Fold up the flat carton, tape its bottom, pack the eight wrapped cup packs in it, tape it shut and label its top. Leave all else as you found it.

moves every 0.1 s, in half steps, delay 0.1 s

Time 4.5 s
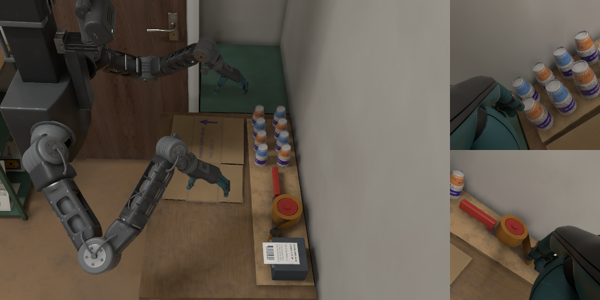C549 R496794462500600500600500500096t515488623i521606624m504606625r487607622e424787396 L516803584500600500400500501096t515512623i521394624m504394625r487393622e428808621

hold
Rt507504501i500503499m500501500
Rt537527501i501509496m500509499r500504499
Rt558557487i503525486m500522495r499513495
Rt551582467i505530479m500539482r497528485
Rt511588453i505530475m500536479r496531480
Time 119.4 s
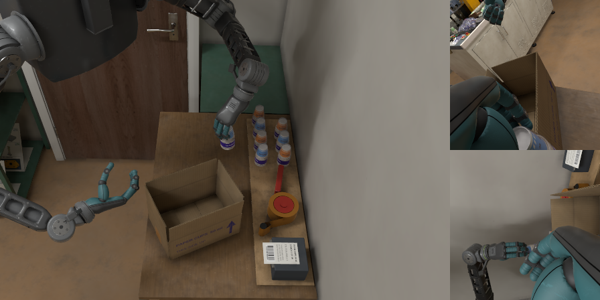C549 R436752444523455586589546500052t515513624i521581626m504581625r488581622e325725427 L508769500502599513567489574034t515479624i522431625m504428625r488435621e501721599

L417502387502546500500t500490498i499505499e510554364
L424502396502542500500t501489498
L451500432500526500500
L479502475500510500500
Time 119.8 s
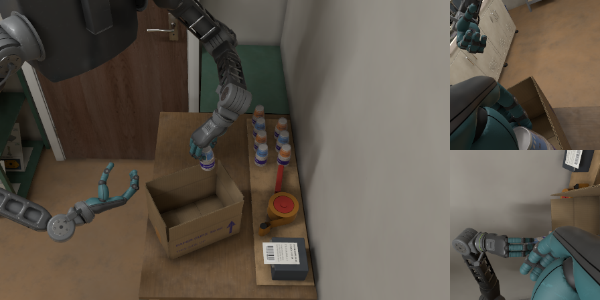C549 R436752443523455586589546500052t515513624i521581626m504581625r488581622e325725427 L491769479506599514586488550034t515478624i521431625m504428626r488435621e503732572

hold
Lt500493499i500503499m500504499
L502506500
L502542498500500500500
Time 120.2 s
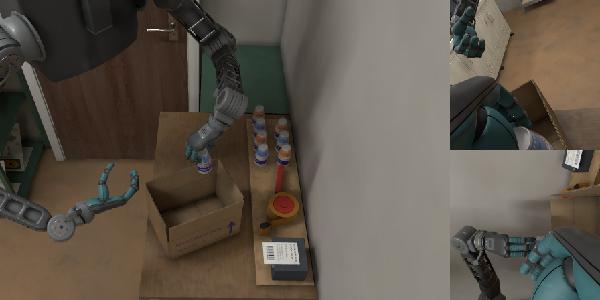C549 R436752444523455586589546500052t515513624i521581626m504581625r488581622e325725427 L490770477506599514587488548034t515479624i521430625m504428626r488435621e503733567

L503584494t499493499m501504499
L501618496
L500628500t499492499i499504500
L500634502t500490498m500505499
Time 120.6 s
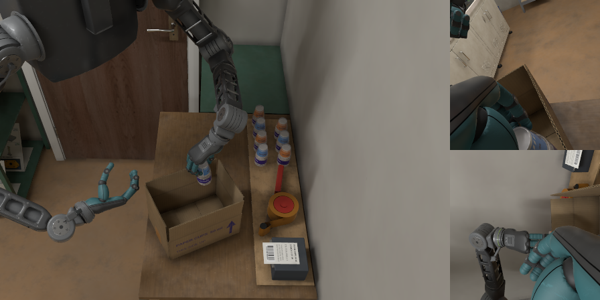C549 R436752444523455586589546500052t515513624i521581626m504581625r488581622e325725427 L491787477506599514587488548035t515479624i521430625m504428626r488435621e500735567

L500634500t501489498i500505499
L500630500
L500620502
L500590502
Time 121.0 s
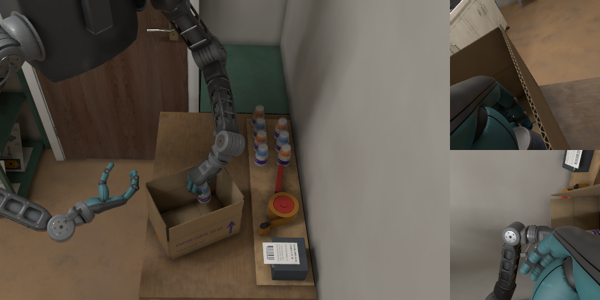C549 R436752444523455586589546500052t515513624i521581626m504581625r488581622e325725427 L491814477506599514587488548034t515478624i521431625m504428626r488435621e495739563

L500558500
L500530498
L500516500t500494499i499503500m500504499
Lt500498500i500501500m500501500
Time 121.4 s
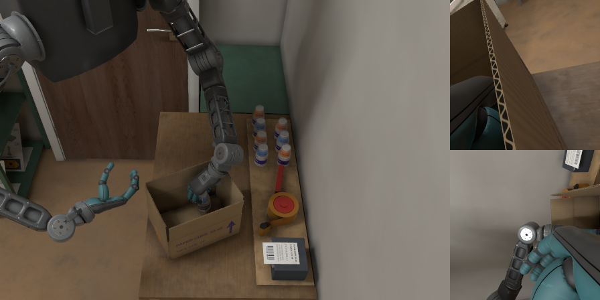C549 R436752444523455586589546500052t515513624i521581626m504581625r488581622e325725427 L491825477506599514587488548034t516479624i522431625m504428626r488435621e491741559

Lt499500500i500498500m500498500r500499500
Lt499502500i500496500m500496500r500496500
Lt499504500i500494500m500494500r500494500
Lt500505500i500492500m500493500r500489500
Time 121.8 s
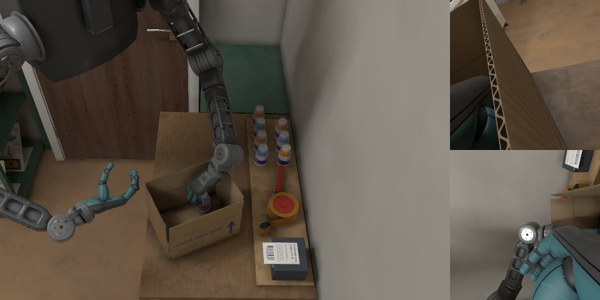C549 R436752444523455586589546500052t515513624i521581626m504581625r488581622e325725427 L491826477506599513587488548038t515481625i521429625m504426626r488434622e491741559

Li500495500m500496500r500490500
Lt500501500m500499500
Lr500497500
L500494500
